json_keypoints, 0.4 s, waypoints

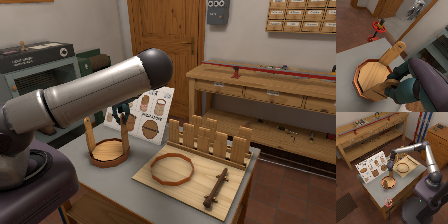R 521 135 193, -4 0 -100, -38 93 2, 3, tips 16 37 125, 24 54 126, 6 55 125, -10 43 56, -22 42 51. Base. Camera -75 -509 669, 74 49 -46, 54 -84 -3
{"arm": {"points": [526.2, 134.8, 312.5, 525.3, 124.7, 192.4, 516.8, 145.6, 192.9], "thumb": [15.8, 37.4, 124.7], "index": [24.1, 54.5, 126.0], "middle": [6.2, 55.4, 125.0], "ring": [-10.1, 43.1, 55.7], "little": [-22.0, 41.7, 50.9]}, "base": [0.0, 0.0, 0.000]}

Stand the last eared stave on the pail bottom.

{"arm": {"points": [523.9, 138.3, 300.5, 522.6, 129.2, 180.5, 515.1, 147.8, 180.8], "thumb": [18.4, 46.8, 122.4], "index": [22.8, 49.4, 124.2], "middle": [5.9, 51.5, 123.2], "ring": [-10.2, 43.4, 55.6], "little": [-21.0, 40.3, 52.1]}, "base": [0.8, 0.1, 0.000]}
